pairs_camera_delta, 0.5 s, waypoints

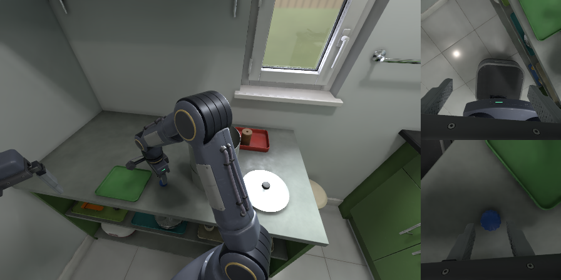R -211 162 715, 0 74 67, -67 -50 55, 46. L -399 140 354, 0 74 67, 74 -45 50, 110. Base. Head -43 42. Camera 653, 0 -74 -67

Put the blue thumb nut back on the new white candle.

R: position x=+0 y=+26 z=+24 rotation rx=-0.1 ry=-0.2 rz=+0.2 | L: position x=+0 y=+0 z=+0 | base forward=+0 left=+0 turn_left=+0.0
